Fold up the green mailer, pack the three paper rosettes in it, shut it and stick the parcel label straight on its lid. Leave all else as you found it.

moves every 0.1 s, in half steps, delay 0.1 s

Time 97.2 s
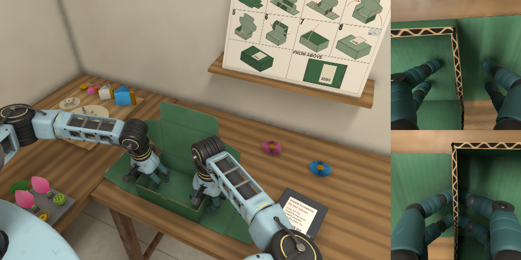C541 R504683375500600501410500544000t519494630i519507626m481507625r481493625e537629306 L459683399508599513414500551052t518542630i519473629m481455631r481551631e379620394

L497472500r500488500
L499438498t500495501m500505500r500488500
L497406500t500495501m500504500r500494500
L494392502499500498500r500495500
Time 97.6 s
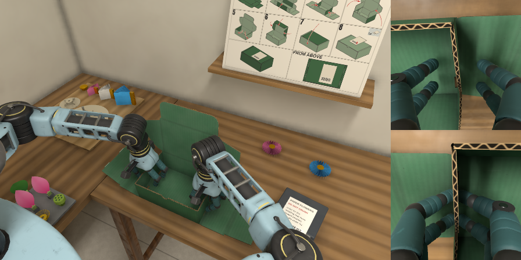C541 R504683375500600501410500544000t519494630i519507626m481507625r481493625e537629306 L458677399508599513414500551049t518535631i519469631m481466631r481537631e378618394

L485396507497500497500t500498500i500503500m500504500r500496500
L460418521488498492500t500487497i500520496m500521495r500479496
L433444536479498484500t500499499i500499500m500501499r500497500
L411466550469498476500t500501500m500497500
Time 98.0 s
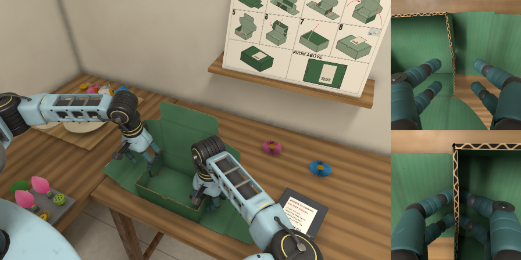C541 R504683375500600501410500544000t519494630i519507626m481507625r481493625e537629306 L455661401511599510414504550032t518526630i519477630m481476630r481526630e374612394

L401478556465498475500
L398486559465498475500e391514475
L396494557469498476500e404510471
L399510555477498480500
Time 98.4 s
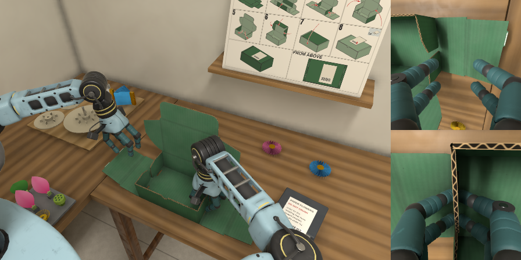C541 R504683375500600501410500544000t519494630i519507626m481507625r481493625e537629306 L439657410525596491415527546045t518530631i519469631m481470631r481530631e355614392

L400526552484498485500
L405542549492500491500
L411552544
L432554534501500504500
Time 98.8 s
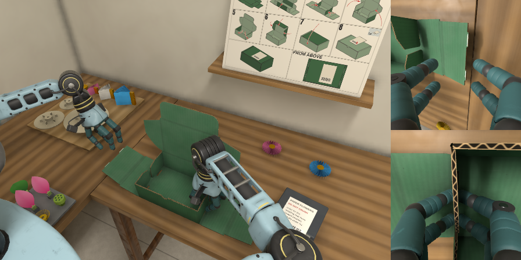C541 R504683375500600501410500544000t519494630i519507626m481507625r481493625e537630306 L423661419534592482418538543045t518531631i519469631m481469631r481531631e342616386

L454550521505500512500
L478534511508500512500
L491518502
hold
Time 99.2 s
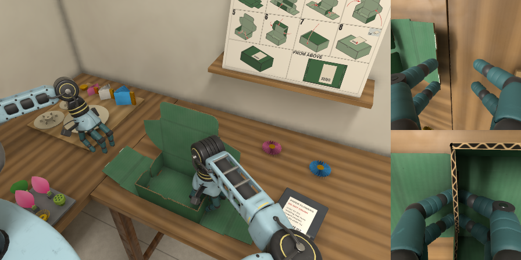C541 R504683375500600501410500544000t519494630i519507626m481507625r481493625e537630306 L415669423530594484417534544045t518531631i519469631m481469631r481531631e338618384

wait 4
L500498497
hold
L500498497
L500498497
hold
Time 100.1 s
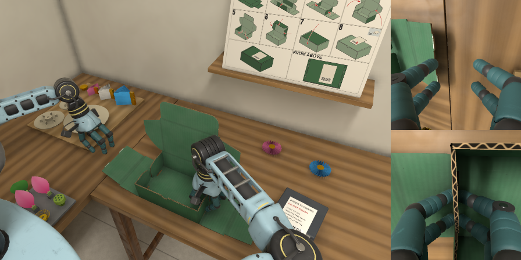C541 R504683375500600501410500544000t519494630i519507626m481507625r481493625e537630306 L415669423529595485416533544045t518531631i519469631m481469631r481531631e338618384

hold
R500506500497500503500 L499518498505500512500
L497538500508500519500
L500558500508500519500
L503566497
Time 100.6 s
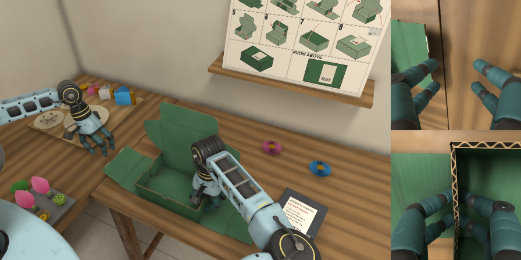C541 R504683375500600500410500544000t519494630i519507626m481507625r481493625e537630306 L414673423523597488414526545045t518531631i519469631m481469631r481531631e339618385

R500506500498500501500 L506556495505500506500
L510536494505500506500
L521518487
L533504483501500502500
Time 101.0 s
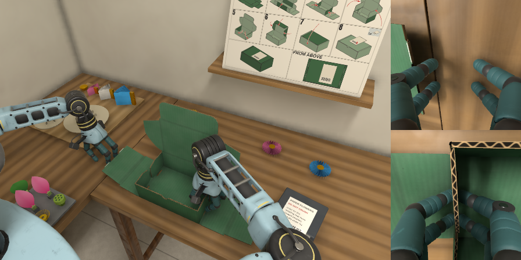C541 R504683375499600499410500544000t518494630i519507626m481507625r481493625e537630306 L415682423518598490413521545045t518531631i519469631m481469631r481531631e341621386

L534494481498500494500
L531486481493500485500
L528476484486500475500i500497501
L527470482480500464500m500496501
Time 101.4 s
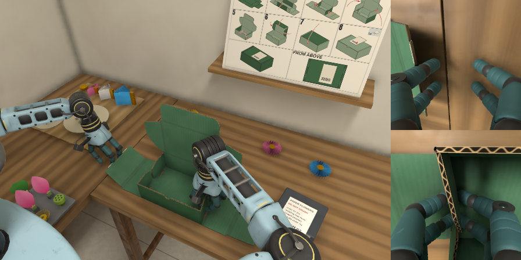C541 R504683375499600499410500544000t518494630i519507626m481507625r481493625e537630306 L420681420522597489414525545043t518531631i519471630m481472631r481531631e343622386

L530466482478500459500i500496501m500495501
L536466480478500456500i500496501
L544468475478500456500m500496500
L552472471479500457500i500499500
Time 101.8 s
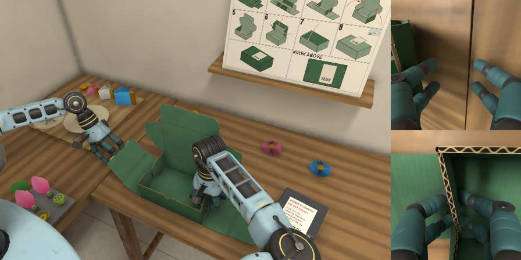C541 R504683375499600499410500544000t518494630i519507626m481507625r481493625e537630306 L426675417544587477423550540046t518531631i519468631m481468631r481531631e340623385

L561476466479500460500i500501500
L567478464483500465500
L569480464485500470500
L567484464488500476500m500501500
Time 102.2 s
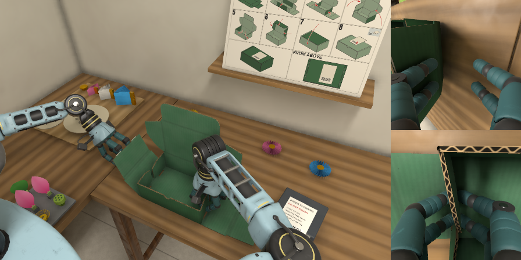C541 R504683375499600499410500544000t518494630i519507626m481507625r481493625e537630306 L436671412562572468436570533046t518531631i519468632m481467631r481531631e340626384

L564488464491500484500e523510509
L561492466e525504510
L555494469
L550496473i500500499
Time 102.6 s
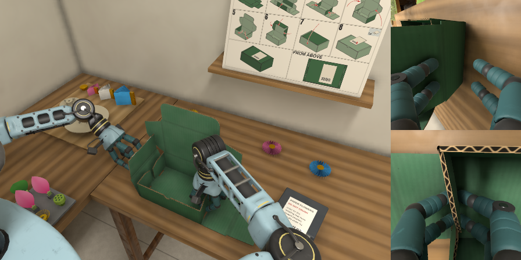C541 R504683375499600499410500544000t518494630i519507626m481507625r481493625e537629306 L447669406568565465443576530045t518531631i519469631m481468631r481531631e344628386

L544500475
L539506477
L528516484
L521524487i500499501m500499501
